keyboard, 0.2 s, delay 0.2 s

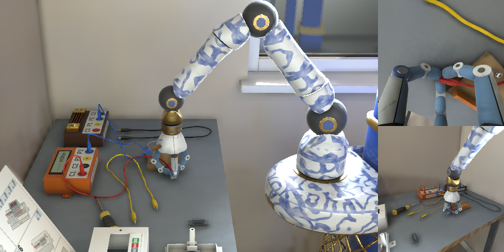R -45 827 1354, -1 100 0, -22 0 98, 8, tips 0 -8 130, 10 6 130, -15 8 131. Base. Camera 833, 0 44 90, 100 -1 0

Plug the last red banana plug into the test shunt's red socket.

> d5 r2 s5 q2 x8
